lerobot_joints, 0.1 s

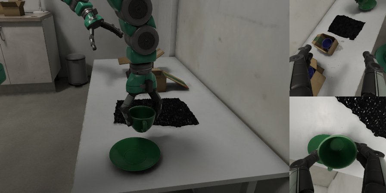R joints -11 16 -3 21 6 15 -14, 650 -65 98, 2 1 -100, 91 42 2, 67, tips 0 -44 145, 12 41 147, -12 40 147. L joints 22 8 36 24 -20 17 -27, 558 429 235, 52 -53 -67, -84 -44 -31, 126, tips 0 75 145, 12 -74 147, -12 -74 147. Camera 564 -649 447, 14 89 -43, 99 -16 1
{"right_j1.pos": -10.7, "right_j2.pos": 16.1, "right_j3.pos": -3.1, "right_j4.pos": 21.1, "right_j5.pos": 6.2, "right_j6.pos": 15.5, "right_j7.pos": -14.0, "right_grip.pos": 53, "right_thumb_x.pos": 0.0, "right_thumb_y.pos": -43.6, "right_thumb_z.pos": 144.8, "right_index_x.pos": 11.5, "right_index_y.pos": 40.7, "right_index_z.pos": 146.5, "right_middle_x.pos": -11.5, "right_middle_y.pos": 39.6, "right_middle_z.pos": 146.5, "left_j1.pos": 22.4, "left_j2.pos": 8.1, "left_j3.pos": 36.0, "left_j4.pos": 24.3, "left_j5.pos": -19.7, "left_j6.pos": 17.1, "left_j7.pos": -26.7, "left_grip.pos": 100, "left_thumb_x.pos": 0.0, "left_thumb_y.pos": 75.1, "left_thumb_z.pos": 145.4, "left_index_x.pos": 11.5, "left_index_y.pos": -74.1, "left_index_z.pos": 146.5, "left_middle_x.pos": -11.5, "left_middle_y.pos": -74.1, "left_middle_z.pos": 146.5}

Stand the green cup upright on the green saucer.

{"right_j1.pos": -8.5, "right_j2.pos": 15.0, "right_j3.pos": -2.0, "right_j4.pos": 22.9, "right_j5.pos": 4.4, "right_j6.pos": 14.1, "right_j7.pos": -17.0, "right_grip.pos": 41, "right_thumb_x.pos": 0.0, "right_thumb_y.pos": -15.8, "right_thumb_z.pos": 140.2, "right_index_x.pos": 11.5, "right_index_y.pos": 14.9, "right_index_z.pos": 141.5, "right_middle_x.pos": -11.5, "right_middle_y.pos": 13.8, "right_middle_z.pos": 141.5, "left_j1.pos": 22.5, "left_j2.pos": 8.1, "left_j3.pos": 36.0, "left_j4.pos": 24.3, "left_j5.pos": -19.7, "left_j6.pos": 17.1, "left_j7.pos": -26.7, "left_grip.pos": 100, "left_thumb_x.pos": 0.0, "left_thumb_y.pos": 75.2, "left_thumb_z.pos": 145.4, "left_index_x.pos": 11.5, "left_index_y.pos": -74.1, "left_index_z.pos": 146.5, "left_middle_x.pos": -11.5, "left_middle_y.pos": -74.1, "left_middle_z.pos": 146.5}
